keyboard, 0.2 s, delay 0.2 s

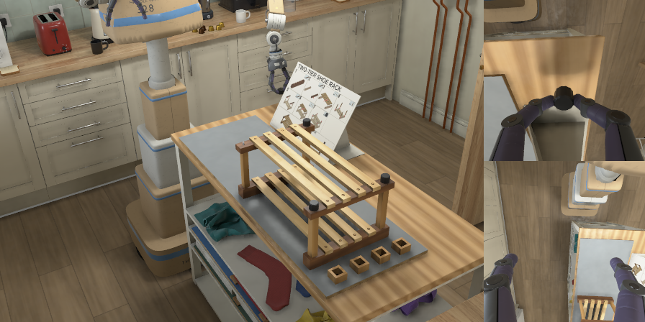R -477 634 2087, 0 100 0, 88 0 48, 126, tips 0 -74 146, 0 74 147. L 126 1061 2301, 11 97 -21, 88 0 47, 21, tips 0 18 145, 0 -19 146. Base. Camera 1161, -3 53 85, 100 5 0

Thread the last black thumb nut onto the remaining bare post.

R> a1 L> a1 x15 B -4 -47 0.0
